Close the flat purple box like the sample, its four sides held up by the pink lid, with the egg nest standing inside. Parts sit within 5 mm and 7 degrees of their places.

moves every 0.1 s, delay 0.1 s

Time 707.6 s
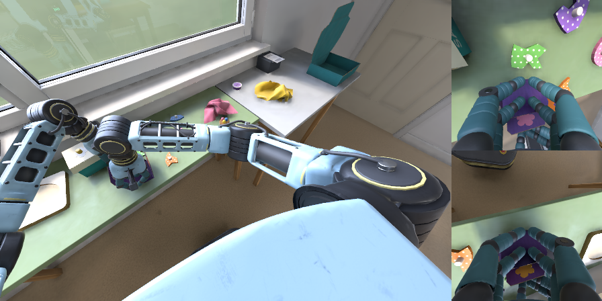C555 R422616303473596495418474449003t519491631i519510631m481510631r481490631e511580315 L407616326528596505582474551003t519510631i519490631m481490631r481510631e395576247

R498503504503500499500m500500501 L495501510
R496507508503501501500 L496501509501500502500
R494511511504501502500 L497500506501500502500
R493515512504501502500 L499500503
R494516510504501502500 L500500502
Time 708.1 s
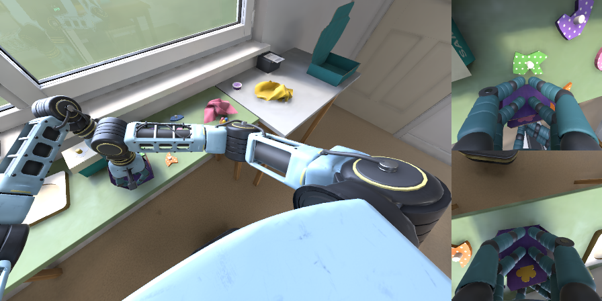C555 R420618306474596500417477448003t519491631i519510631m481510631r481491631e510579314 L405617329524597504583477551003t519510631i519490631m481490631r481510631e396574251

R496513507503501502500 L498500504501499501500
R499509503r500499500 L496500508502499501500
R504501496499500500500 L494502512
R509494488496499498500 L492503514
R514493480492498496500 L494502511
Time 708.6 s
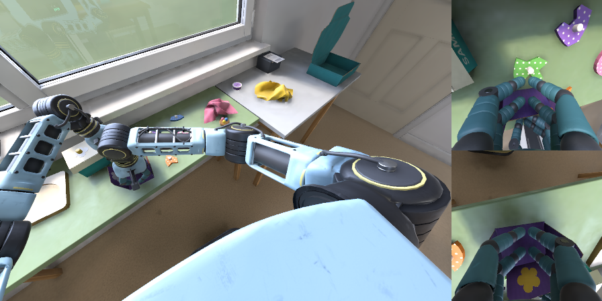C555 R418623309472596503417478449003t519491631i519510631m481510631r481490631e510580313 L404618331523597506583477552003t519510631i519490631m481490631r481510631e397573252

R517497475490497494500 L497501505
R518504474489497493500 L502498497
R516510475489497493500 L507496490
R511510484491497494500 L511496483499501499500
R505507493492498496500 L514496478498501498500
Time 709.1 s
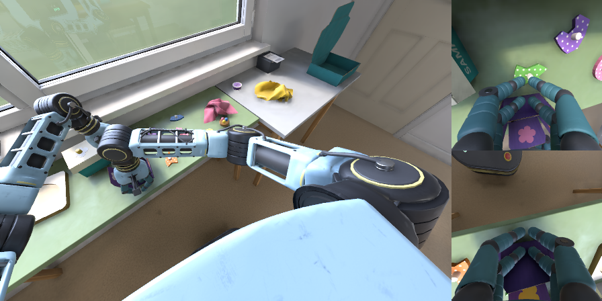C555 R424623300479597491417477449003t519491631i519510631m481510631r481490631e511583312 L403618333523597506583477552003t519510631i519490631m481490631r481510631e398572254

R502503499495498497500 L516499475496501498500
L516502475495501497500
L516507476495501497500
R501500500500500500500 L514511479495501497500
Rr500501500 L512515483495502497500
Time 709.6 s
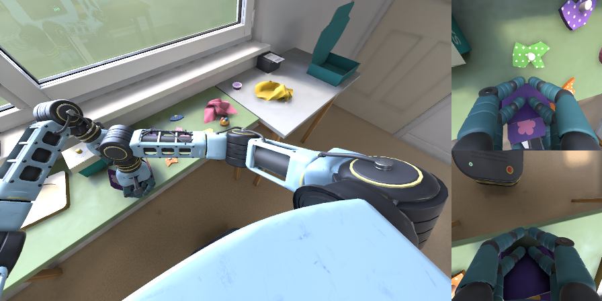C555 R425625298484597483418477448003t519491631i519510631m481510631r481490631e510583311 L408618324525597502583477552003t519510631i519490631m481490631r481510631e395576247

L509515487495501497500
L507512492
R501499500 L503507496
L499499504501500500500
L494492511503500502500
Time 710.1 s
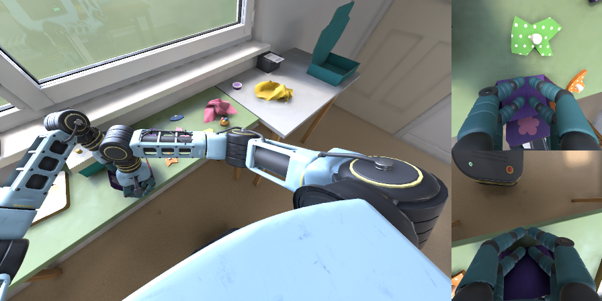C555 R425625298484597484417477448003t519491631i519510631m481510631r481490631e510583311 L411623319528596496582477552003t519510631i519490631m481490631r481510631e395579245

L490488517504499503500
L488488520505499504500
L488491520505499504500m500500501
R502499499 L488495520505499503500
R505497494503501502500 L488498520504499502500
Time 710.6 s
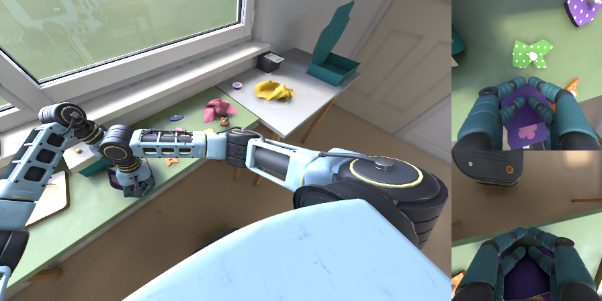C555 R425625298484597484417477448003t519491631i519510631m481510631r481491631e510583311 L407620326525597501583478552003t519510631i519490631m481490631r481510631e396576249

R508494488506502504500 L487499522
R512489482509503506500 L486497523m500500499
R513486480509502506500 L487495523
R511488484507502504500 L491495516
hold
